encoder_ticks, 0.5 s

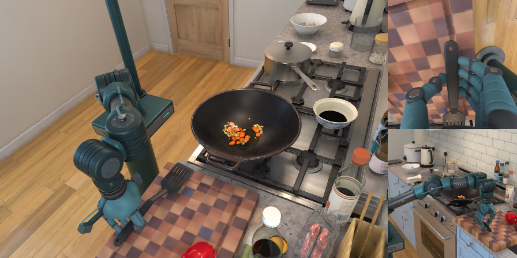R joints 40 56 34 56 92 92, 529 -506 1001, 1 3 -100, -99 13 0, 19, tips 0 -19 144, 35 18 146, 12 18 146, -12 18 146, -35 17 146. Camera 925 -725 1655, -44 61 -66, 86 50 -10
2501,2685,2433,2689,3093,3089,19,0,-19,144,35,18,146,12,18,146,-12,18,146,-35,17,146

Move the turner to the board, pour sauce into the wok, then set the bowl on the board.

2493,2723,2400,2804,3092,2981,4,0,1,136,35,9,144,12,8,143,-12,8,143,-35,9,144
